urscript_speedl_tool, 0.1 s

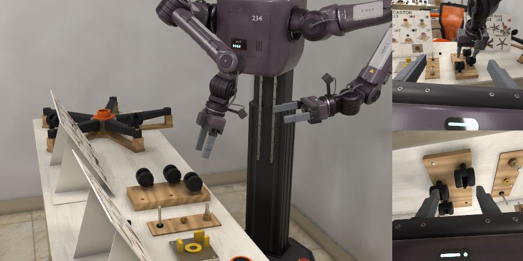R 19 579 1578, -30 95 -10, 27 -2 -96, 66. L 259 456 1559, -98 14 -12, -12 2 99, 110. Base. Camera 735, 0 31 95, 100 0 0

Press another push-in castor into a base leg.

speedl(in_tool([0.023, 0.024, 0.088, 0.06, 0.00, -0.09]), a=5) # right
rq_move(103) # right
speedl(in_tool([0.001, 0.002, 0.003, 0.00, 0.00, 0.00]), a=5) # left
rq_move(0) # left
set_base([0.000, 0.000, 0.00])
